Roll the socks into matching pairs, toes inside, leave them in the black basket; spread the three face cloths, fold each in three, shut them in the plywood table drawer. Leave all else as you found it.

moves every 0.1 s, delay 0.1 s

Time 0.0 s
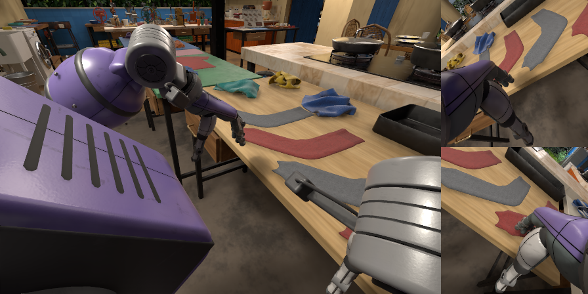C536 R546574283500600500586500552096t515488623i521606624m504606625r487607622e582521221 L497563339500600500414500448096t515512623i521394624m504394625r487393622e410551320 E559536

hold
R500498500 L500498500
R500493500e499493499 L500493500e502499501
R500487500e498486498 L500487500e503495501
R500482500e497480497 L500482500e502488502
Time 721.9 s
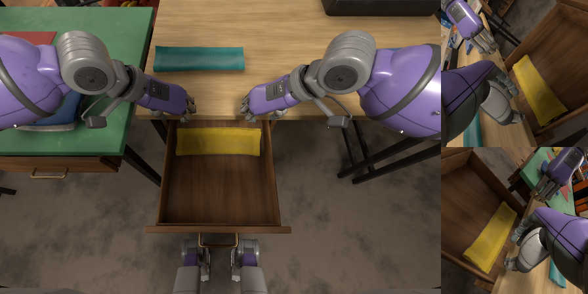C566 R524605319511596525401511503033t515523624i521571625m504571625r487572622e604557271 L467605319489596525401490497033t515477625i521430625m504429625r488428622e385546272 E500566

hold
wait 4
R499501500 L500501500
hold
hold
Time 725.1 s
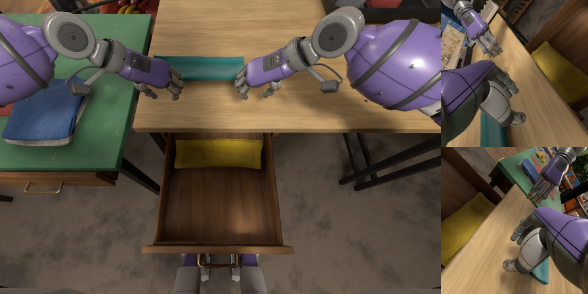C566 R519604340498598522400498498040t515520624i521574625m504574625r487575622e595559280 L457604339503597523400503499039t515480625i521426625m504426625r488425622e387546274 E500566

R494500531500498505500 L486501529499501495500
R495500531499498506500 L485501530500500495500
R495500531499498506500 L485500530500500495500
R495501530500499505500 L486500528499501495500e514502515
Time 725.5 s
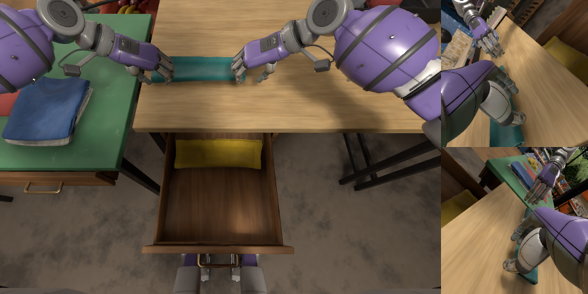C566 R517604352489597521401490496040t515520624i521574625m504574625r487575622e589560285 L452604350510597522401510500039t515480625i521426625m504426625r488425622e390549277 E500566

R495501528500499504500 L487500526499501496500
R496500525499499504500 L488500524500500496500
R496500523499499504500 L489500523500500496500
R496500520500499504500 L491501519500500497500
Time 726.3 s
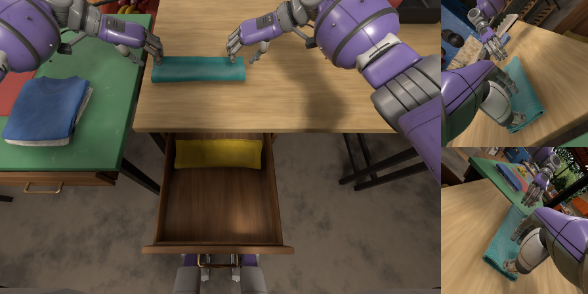C566 R513604369479596518402480493040t515520624i521574625m504574625r487575622e570559297 L444604367520596520402520501039t515480625i521426625m504426625r488425622e403551289 E500566

L500499500500500500500
hold
hold
R501503504 L501503505
R501505508501500500500 L503506509
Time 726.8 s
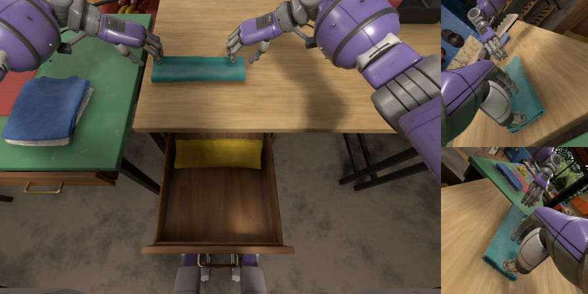C566 R513604369479596518402480493040t515520624i521574625m504574625r487575622e571559297 L444604367520596520402520501039t515480625i521426625m504426625r488425622e404551290 E500566

R500508510 L504508510501500500500
R501510510 L503510510
R500512507501501500500 L503513508
R500513504 L503514504
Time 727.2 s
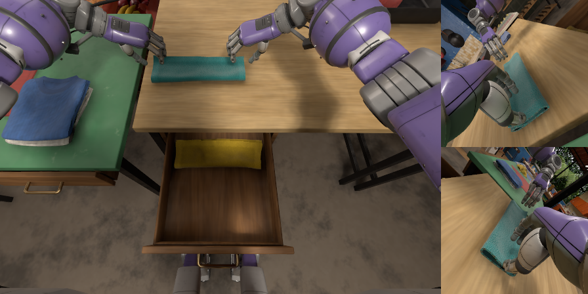C566 R514608373479596519402480492040t515520624i521574625m504574625r487575622e565558299 L445608371520596521402521501039t515480625i521426625m504426625r488425622e410552294 E500566

R499515501 L503515502
R498515500500500499500 L502515501
R498513500 L501513500
R499510500 L500510500
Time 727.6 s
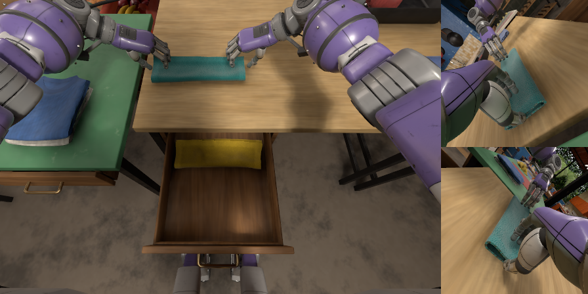C566 R513614374479596520402480493040t515520624i521574625m504574625r487575622e561559300 L446614372520596521402521501039t515480625i521426625m504426625r488425622e416554296 E500566

R499506499 L501506500t500501500
R500503500
Lt500502500
hold
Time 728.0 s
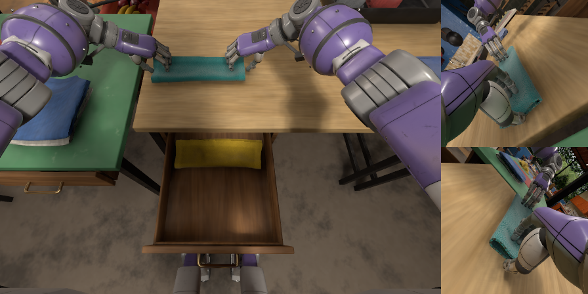C566 R513617374479596520402480493039t515520624i521574625m504574625r487575622e559559300 L446616372520596521402520501039t515480624i521426625m504426625r488425622e418554297 E500566

Rt500503500i500498500m500497500r500497500 L500502500500500501500t501498500i500502500m500503500r500503500
R500501501500500499500t500505500i500496500m500495500r500495500 L500502500500500502500t500496500i500505500m500505500r500505500
R499501501500500498500t500505500m500495500r500495500 L501503500500500503500m500505500r500505500
R498501500500500499500t500505500i500496500m500494500r500495500 L502503500500500501500t500496500i500505500m500505500r500505500
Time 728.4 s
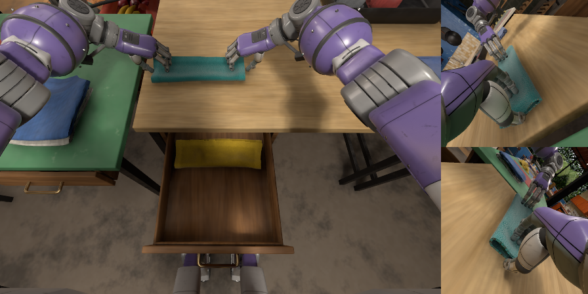C566 R513617374480596520402481493035t515522624i521573625m504572626r487572622e559559300 L446617372519596521402519501036t515478624i521427625m504428625r488428622e418554297 E500566

R498500500500500501500t500504500i500495500m500494500r500495500 L501502500t501496500i500505500m500505500r500505500
R498500500500500502500t500504500m500494500r500495500 L502502500500500498500i500505500m500505500r500505500
R497501501500499502500t500504500i500495500m500494500r500495500 L502502500t501496500i500506500m500506500r500505500
R497501501500499502500t500504500i500495500m500494500r500495500 L502502500500501498500t501496500i500507500m500506500r500505500
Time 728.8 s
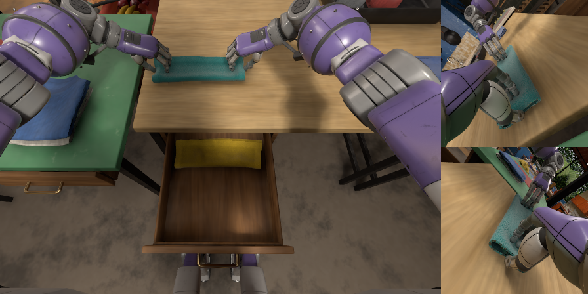C566 R512617374479596520402480493025t515527624i521569625m504565626r487566622e559559300 L447617372519596521402519501028t514475624i521431626m504433626r488434622e418555297 E500566

R497500500500500503500t500505500i500495500m500494499r500495500 L502502500500501497500t501496500i500507499m500506499r500505500
R498501500500500504500t500505500i500494500m500494499r500495500 L502502500500501496500t501495500i500508499m500507499r500505500
R498501500500499504500t499505500i500494500m500494500r500495500 L502502500500501496500t500495500i500508499m500507499r500505500
R498501501500499504500t499506500i500493500m500495500r500495500 L501502500500501496500t500494500r500505500
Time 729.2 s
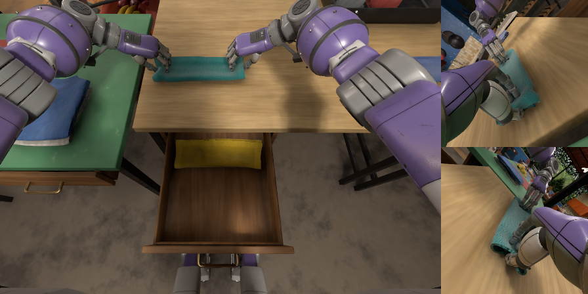C566 R510617374474594520403475492014t516532625i521563626m504558625r487559622e556559301 L449617372524595521403524503019t515472625i521438626m503439626r488441622e421555299 E500566

R498501501499499504500t500506500i500493500m500494500r500495500 L501502500500501496500t500496500i500507500m501507499r500505500
R499501500499499504500t500507499i500492499m500494499r500495500 L502502499t500499500i500507500m501508499r500505500
R499501500500499504500t500507499i500491499m500494499r500494500 L501503499499500499500i500508499m501503498r500505500
Rt500505499i500491499m500493499r500494500 L500503499i500509498r500506500
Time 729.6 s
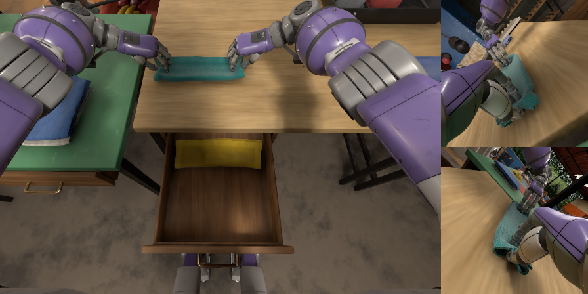C566 R510616374469593519405470491005t515535625i521558627m504553626r487553622e553557302 L449616373529593522404529504015t514472625i521442627m504442627r488447622e425554300 E500566

Rt500503499i500491498 Lt501492498i499506498m500505498
Rt500509498i500493498m500496498 L499503499500500500500t502483496i499510497m500508498
Rt501518495i499489496m501495497 L499503499t503476493i498513495m500510497
Rt502526491i499485494m501493496 Lt503475492i499515494m500510496
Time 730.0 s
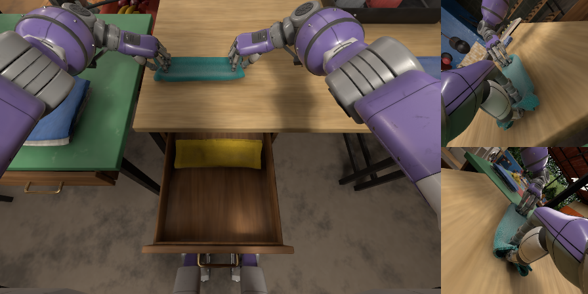C566 R509616374466592519406468490003t515534626i521554627m503550627r487547622e552557303 L450616372530593521404529504012t514471625i521445626m504443627r487452622e427553301 E500566

Rt503528489i498483493m501491495 Lt503476491i499516493m501511495
Lt503479492
hold
hold
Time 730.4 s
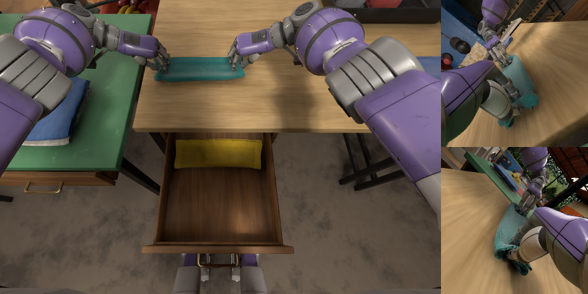C566 R509616374466592519406468490000t514538625i519554626m503551627r487547622e552556303 L450616372530593521405530504004t515465624i523445626m504446626r487452622e426554300 E500566

R500498501500500498500 L499499500499500502500
R499494500500501496500 L500494499499500503500m500509496
R499490499500501494500 L500491498499500504500
R499487497500501493500e522501495 L501487497499499505500
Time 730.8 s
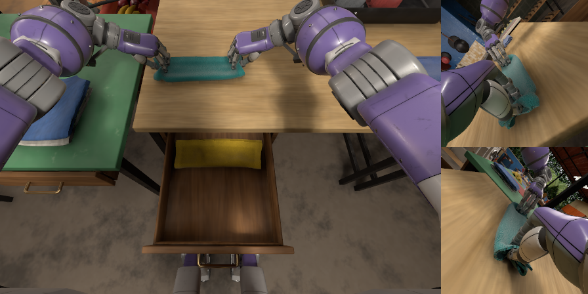C566 R509615374469593519405470491000t513538625i518554626m503551627r487547622e555558301 L450615372528594521404528503004t515464624i524445626m504446626r487452622e422554298 E500566

R498486496500502493500 L501486496500498506500e473494490
R498486495500502493500 L501486495500498506500
R498486494500502493500 L501485494500499507500i496516494
R498486493500501493500 L502485493500499508500
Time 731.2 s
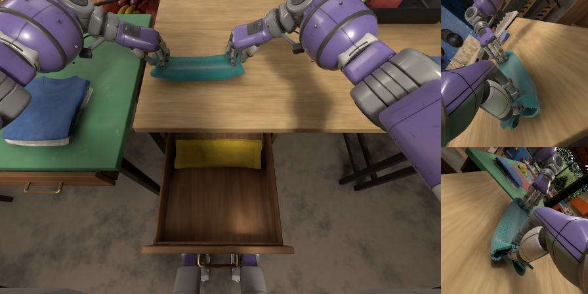C566 R509609373480596520402481493000t513538625i518554626m503551626r487547622e564558299 L450610371519596521402519501004t515464624i524446626m504446626r488452622e411553294 E500566

R499487493500501493500 L502487492500499507500
R499488493500501494500 L502489492500499506500t503479492i499517493
R499490493500501495500 L501491493500498505500
R500493494500501495500 L501493494499499504500
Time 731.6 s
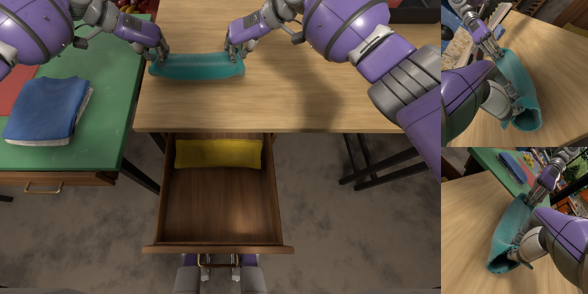C566 R508604370490597520401491495000t513538625i518554626m503551626r487547622e569556299 L451604368508597521400509500004t514465624i521446627m504446626r488453622e404549291 E500566

R500496496 L501496496
L500498499500500501500
hold
hold
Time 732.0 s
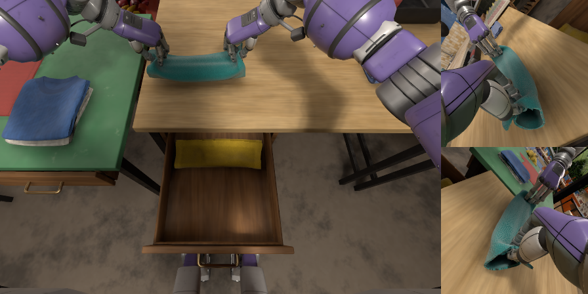C566 R508602368495598520400496496000t513538625i518554626m503551626r487547622e571555299 L451602366504598520400505498003t515465624i523447626m504447626r488453622e402547290 E500566

hold
R500495498500501498500 L501495497500500502500
R501490495500501496500 L503490495500499504500
R502486493501501495500 L503487494500499505500
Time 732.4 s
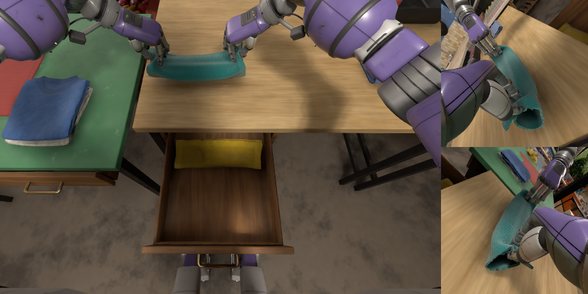C566 R508600367497598520400497497000t513538625i518554626m503551626r487547622e571555298 L451600365502598521400503498003t515465624i523447626m504447626r488453622e402547290 E500566

R501487492500501495500 L504487493500499505500
R501488491500502495500 L504488491500499505500e494487500
R502490489500502495500 L505490490499499506500
R502494487500501495500 L505493489499500505500m500508496
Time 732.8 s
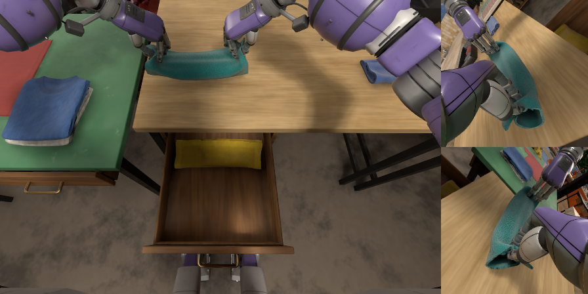C566 R509595363505598521400505499000t513538625i518554626m503551626r487547622e575552298 L453595362494598521400495496003t515465624i523447626m504447626r488453622e399542289 E500566

R503498486500501496500 L505498486500500504500
R503500484499501497500 L505500484500500503500
R504501482499501497500e513497495 L506500483499499503500
R505501480499500497500 L507500481499499503500
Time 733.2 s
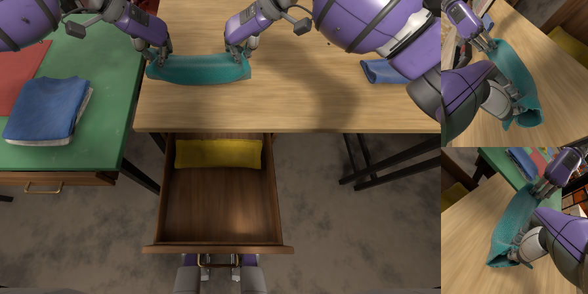C566 R511594357510597521401511500000t513538625i518553626m503551626r487547622e579551297 L455594356489597520401489496003t515465624i523447626m503448625r488453622e396540288 E500566

R505500479500500497500 L507501479499500503500
R505500477500501497500 L506500478499500503500
R505501475499501497500 L507501476499500503500
R506501475499501497500 L507501475499500503500
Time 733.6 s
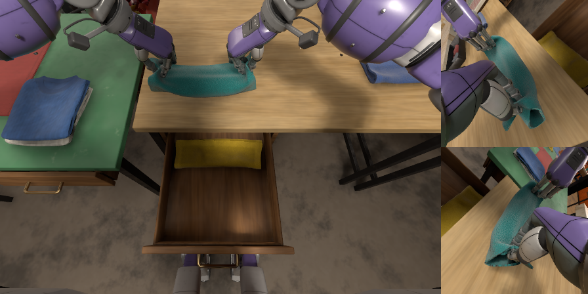C566 R513594347515597520401515501000t514538625i518553626m503551626r487547622e585550293 L458594346484597519401485495002t515465624i523447626m503449625r488453622e393539285 E500566

R506501474499501497500 L507501473499500503500e494496494
R506501473499501497500 L507501472499499503500e494495494
R505501472499501497500 L507501473499499503500e495496495
R505502472499501496500 L506502472499500504500
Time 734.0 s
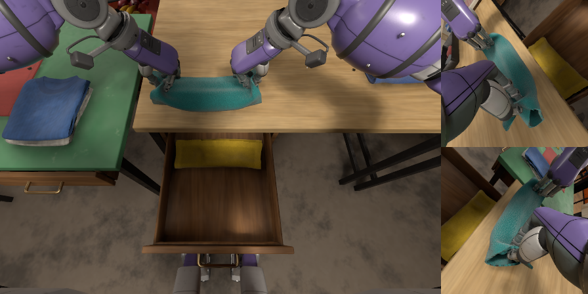C566 R516595335520596519402519503000t514538625i518553626m503551626r487547622e591550289 L461595334480596518402480494002t515465624i523447626m503449625r488453622e390538282 E500566

R505502473499500496500 L506501473499500504500
R504502473499500497500 L505502474499500503500
R504502473499501497500 L505502474499500503500
R503502474499501497500 L504503474499500503500
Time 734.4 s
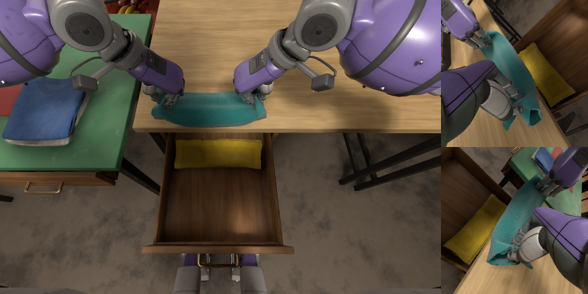C566 R518595323524595518403524503000t514538625i518553626m503551626r487547622e595550286 L463595323475595517403475494002t515465624i523447626m503449625r488453622e389537280 E500566

R503503474499501497500 L504503474499500503500
R503504474499501497500 L504504474
R503504474499500498500 L505505474499500502500
R503505475499500498500 L504505475499499503500
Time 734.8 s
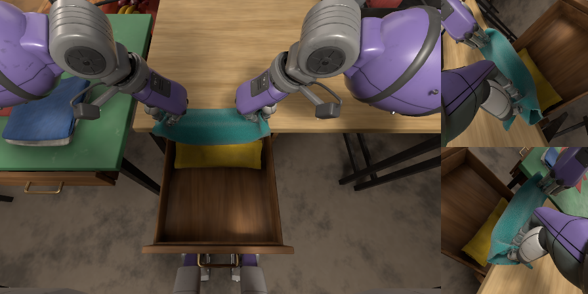C566 R519597312529594517404528504000t514538625i518553626m503551626r487547622e598551283 L465597311471594516404472494002t515465624i523447626m503449625r488453622e387538278 E500566

R503506476499501497500e504500496 L504506476499500503500
R503507476499501497500 L504506477499500502500
R503507477499501498500 L504507478499500502500e503501503
R503507480499500498500 L503507480499500503500e503503503
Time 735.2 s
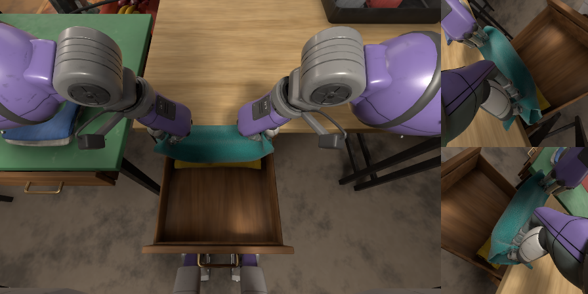C566 R521599301532593516405532505000t514538625i518553626m503551626r487547622e600552280 L467599300468594515405468494002t515465624i523447626m503449625r488453622e388540278 E500566

R502507481499500498500 L503507482e504506502
R502508483499501497500 L502508483499500502500
R501509485 L502509484499500502500
R501510487500500498500 L502510487500500502500
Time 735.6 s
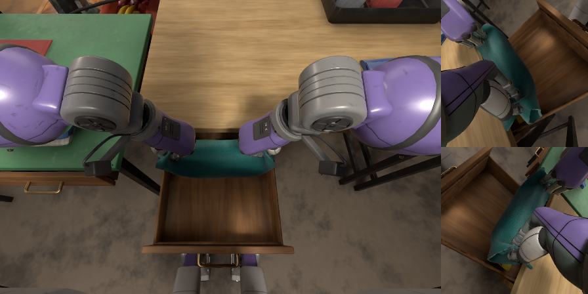C566 R522603293535592515406535505000t514538625i518553626m503551626r487547622e600554278 L468603292465593514406465494002t515465624i523447626m503449625r488453622e389542279 E500566

R501511488500500498500 L501511488500500502500
R500512489499500498500 L501512490500500502500
R500513490 L501513490500499502500
R500512493500500499500 L501512492500499502500
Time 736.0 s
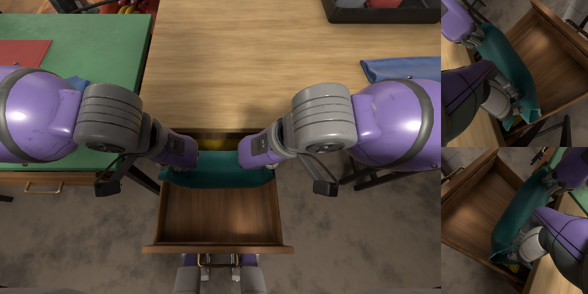C566 R522608288538592514407537505000t514538625i518553626m503550626r487547622e600557277 L469608287462592514407463494002t515465624i523447626m503449625r488453622e391546280 E500566

R500511494 L501511493
R500507496500500499500 L500507496
hold
hold
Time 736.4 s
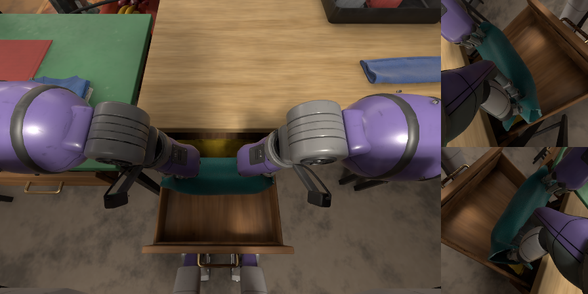C566 R522611285539591514408538505000t514538625i518553626m503550626r487547622e599560275 L469611285461591513408462494002t515465624i523447626m503449625r488453622e392550279 E500566

hold
hold
hold
L499500501
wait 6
R501501500 L500501500
R501504500 L500503500
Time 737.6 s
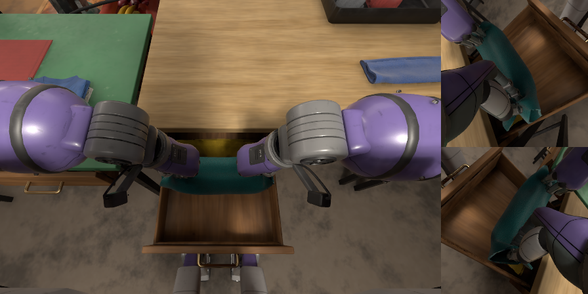C566 R522611285539591514408538505000t514538625i518553626m503550626r487547622e599560275 L469611285461591513408462493002t515465624i523447626m503449625r488453622e392550279 E500566

R500506501 L500505500
R500506501 L500506501
R500506500 L500506501
R501506500 L500506500500501501500
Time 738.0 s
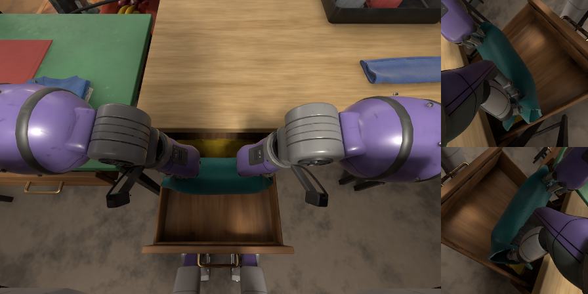C566 R522613286539591514408538505000t514538625i518553626m503550626r487547622e599560275 L469613286461591513408462493002t515465624i523447626m503449625r488453622e392550279 E500566

R501505501 L500506500
R500505501 L501506501
R500506501 L501505501
R500506501 L500505500
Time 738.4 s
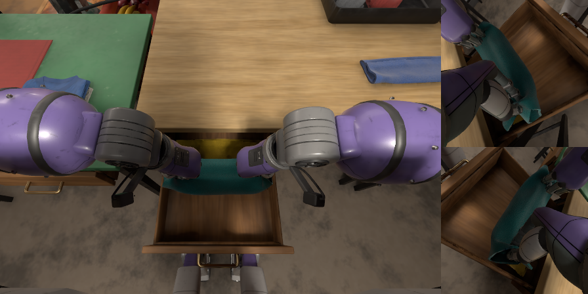C566 R522616286539591514408538505000t514538625i518553626m503550626r487547622e599561274 L469616286460591514408461494002t515465624i523447626m503449625r488453622e393552279 E500566

R500505500 L500505500
R500505500 L500506500
R500506500 L500506500
R500506500 L500506501
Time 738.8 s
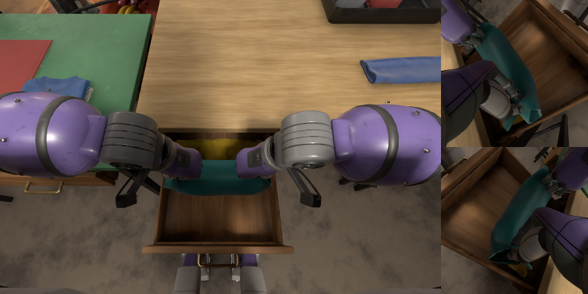C566 R522618286539591514408538505000t514538625i518553626m503550626r487547622e599562273 L469618286460591514408461494002t515465624i523447626m503449625r488453622e393553279 E500566

R500506500 L500505501
R500505501 L500505500
R500505501 L500506500
R501506500 L500506500
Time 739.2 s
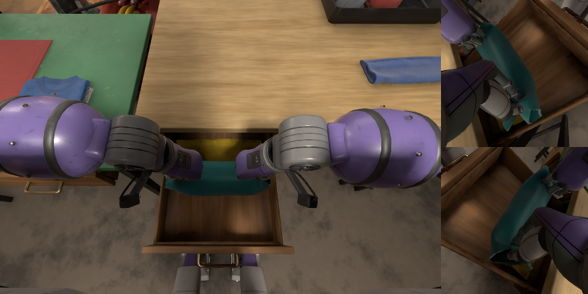C566 R522621286539591514408538505000t514538625i518553626m503550626r487547622e599563273 L470621286461591514408461494002t515465624i523447626m503449625r488453622e393554278 E500566

R501506500 L500506500
R500505500 L500505500
R500506500 L500505500
R500506500 L500506500e500499502
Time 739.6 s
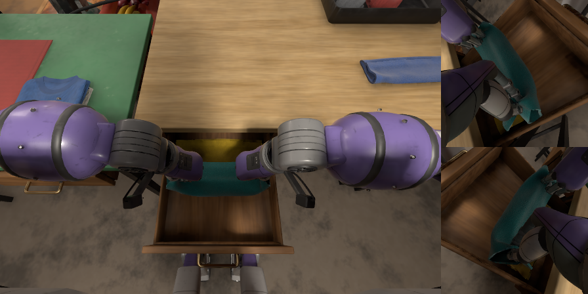C566 R522623286539591514408538505000t514538625i518553626m503550626r487547622e599564272 L470623286460591514408461494002t515465624i523447626m503449625r488453622e394555278 E500566

R500506500501501499500 L500506500
R500505500 L500505501
R500505500500500500500 L500505500
R500506500 L500506500
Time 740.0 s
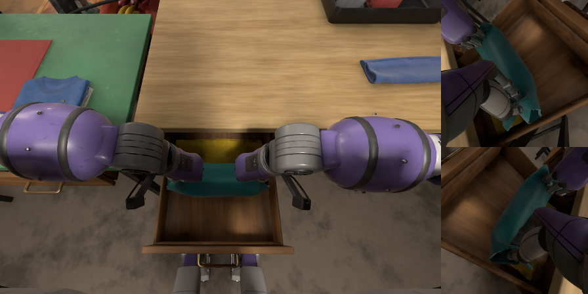C566 R522626286540591514408539506000t514538625i518553626m503550626r487547622e598565272 L470626286460591514408461494002t515465624i523447626m503449625r488453622e394556278 E500566

R501506500 L500506500
R500505500 L500505500
R500506500 L499505500
R500506500 L499506500
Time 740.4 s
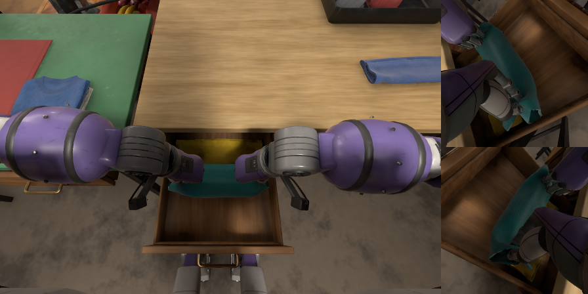C566 R522628286539591514408539506000t514538625i518553626m503550626r487547622e598566271 L470628286460591514408461494002t515465624i523447626m503449625r488453622e395557278 E500566

R500505500 L500506500
R500505501 L500506500
R500506501e499499502 L500505500
R500506500 L500505500
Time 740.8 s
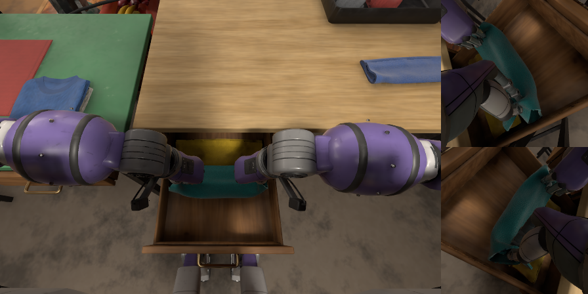C566 R522631287539591514408539506000t514538625i518553626m503550626r487547622e598567270 L470631286461591514408461494002t515465624i523447626m503449625r488453622e395558278 E500566

R501505500 L500506500
R501505500 L500506500
R500506500 L500506500
R500506500 L499506500
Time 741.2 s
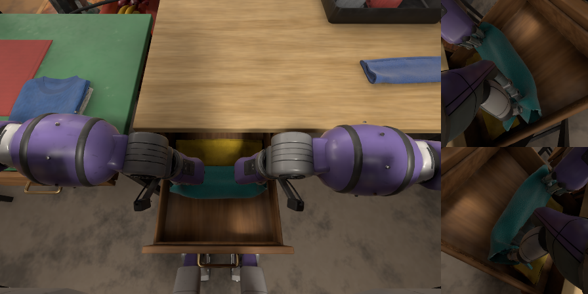C566 R522633287539591514408539506000t514538625i518553626m503550626r487547622e598567271 L470633286460591514408461494002t515465624i523447626m503449625r488453622e395559277 E500566

R500506500 L499505500
R500505500 L500505500
R500505500 L500506500
R500505500 L500505500
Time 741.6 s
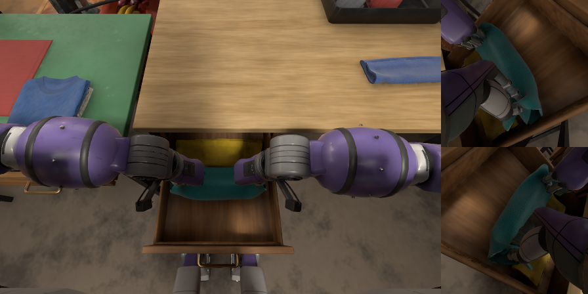C566 R522636287539591514408539506000t514538625i518553626m503550626r487547622e597568270 L470636286461591514408461494002t515465624i523447626m503449625r488453622e396560277 E500566

hold
hold
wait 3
R500499500
hold
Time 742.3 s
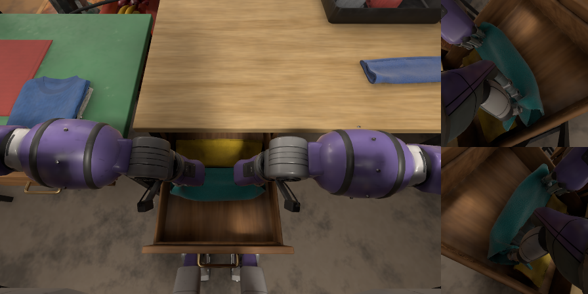C566 R522637287539591514408539506000t514538625i518553626m503550626r487547622e597569270 L470637286461591514408461494002t515465624i523447626m503449625r488453622e396561277 E500566

hold
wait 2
R501502499 L499502500
R501504498 L499503499500500499500
R501504498500500501500 L499504498
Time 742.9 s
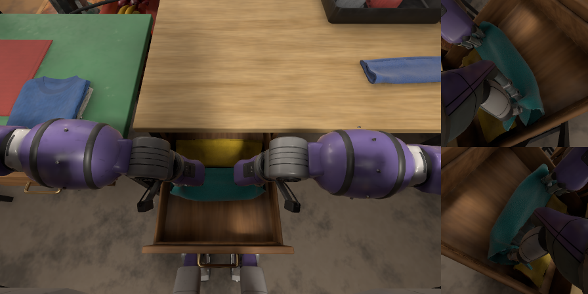C566 R522638286539591514408539506000t514538625i518553626m503550626r487547622e597569270 L470638286461591514408462494002t515465624i523447626m503449625r488453622e396561276 E500566

R500504498 L499505498500500499500
R501505498500499501500 L499505499500500499500
R501506499 L499505499500500499500
R502506499500500501500 L499506499500500499500
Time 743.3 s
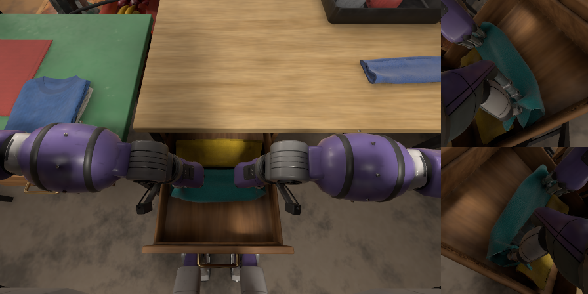C566 R522639286537592515407537505000t514538625i518553626m503550626r487547622e597569269 L469639286463592514407463494002t515465624i523447626m503449625r488453622e395561275 E500566

R501506499 L499506499500500499500
R501506500499500501500 L499505499500500498500
R501505500499500502500 L499505500
R502505500500500502500 L499506500500501498500
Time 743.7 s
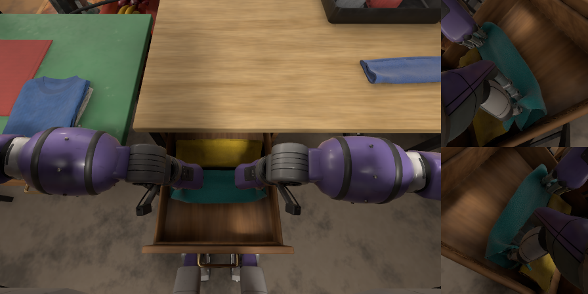C566 R522642285536592514407536505000t514538625i518553626m503550626r487547622e598569268 L469642285465593513406465494002t515465624i523447626m503449625r488453622e395562274 E500566

R502506500501500502500 L499506500
R501506500500499502500 L498506500500500499500
R501505500 L498505500500500498500
R501504500500500501500 L499504500
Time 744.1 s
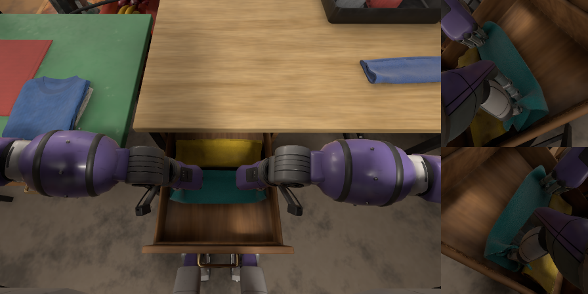C566 R523645285533593514406532504000t514538625i518553626m503551626r487547622e599569266 L469645285468594514405468495002t515465624i523447626m503449625r488453622e394562272 E500566

R501504500500500501500 L499504500500500499500
R501503500500500501500
hold
hold
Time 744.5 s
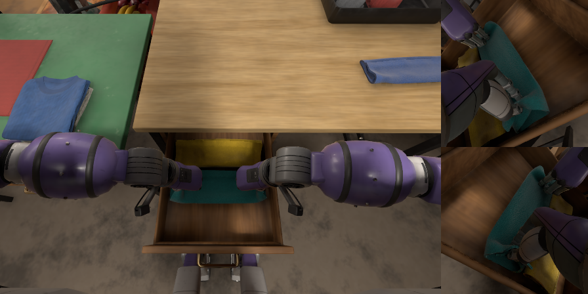C566 R523646285531594514405531504000t514538625i518553626m503551626r487547622e599569265 L469645285469594514405469495002t515465624i523447626m503449625r488453622e393563272 E500566

R500499500
R500499501500500499500t503519493i502489496m501496497r500504500 L499500501500500501500t502484494i497510496m501502498r499496500
R500499501t502502497i502503499m501509499r499514501 Lt501498499i498496499m501491500r499486501
R500499501500500499500t501488499i503516500m501515500r499525502 L499499501500500501500t500510500i499483500m501487499r499476502
R500498500500501498500t500484499i502518500m500519500r500518500 L499498500501500502500t500514501i499484499m501482501r500483500
